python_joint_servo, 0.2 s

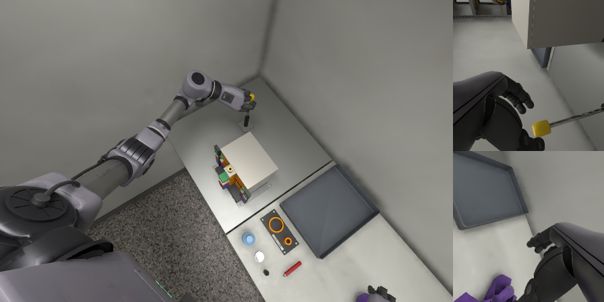R joints -36 30 125 -6 -59 14, 299 -425 215, -4 -39 -92, 100 6 -7, 96, tips 15 -12 123, 26 105 124, 5 106 125, -16 106 122, -40 102 103. L joints 22 23 56 -94 62 27, 629 284 260, 81 -12 -57, 14 99 -1, 47, tips 15 -16 124, 23 -77 125, 5 -78 125, -11 -40 66, -27 -37 60. Torso joints 662. Base. Head 39 69. Camera 203 35 950, 28 23 -93, 63 -78 0
right.servo_j([-0.622, 0.519, 2.190, -0.105, -1.033, 0.242])
right.gripper.move(0.096)
right.move_thumb(0.015, -0.012, 0.123)
right.move_index(0.026, 0.105, 0.124)
right.move_middle(0.005, 0.106, 0.125)
right.move_ring(-0.016, 0.106, 0.122)
right.move_little(-0.040, 0.102, 0.103)
left.servo_j([0.392, 0.400, 0.982, -1.648, 1.089, 0.475])
left.gripper.move(0.047)
left.move_thumb(0.015, -0.016, 0.124)
left.move_index(0.023, -0.077, 0.125)
left.move_middle(0.005, -0.078, 0.125)
left.move_ring(-0.011, -0.040, 0.066)
left.move_little(-0.027, -0.037, 0.060)
torso.move(0.662)
base.move(0.000, 0.000, 0.000)
head.move(0.683, 1.200)

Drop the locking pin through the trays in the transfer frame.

left.servo_j([0.433, 0.381, 0.910, -1.663, 1.087, 0.439])
left.gripper.move(0.038)
left.move_thumb(0.015, -0.020, 0.124)
left.move_index(0.023, -0.073, 0.125)
left.move_middle(0.005, -0.073, 0.125)
head.move(0.680, 1.200)
